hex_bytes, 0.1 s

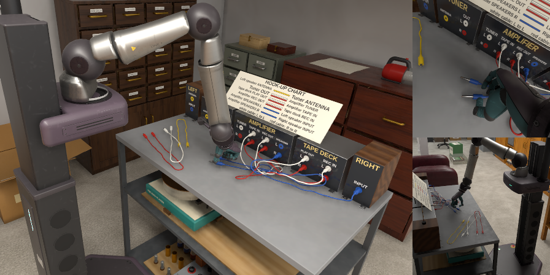R 99 677 1117, -20 97 16, 63 0 77, 13, tips 17 27 106, 18 66 107, 6 43 74, -10 40 66, -21 39 59. Base. Camera 697, 3 46 89, 100 -6 0

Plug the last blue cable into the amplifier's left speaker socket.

7F27FE843800800800D9A800800800800800800800800800800800800800800800800800800
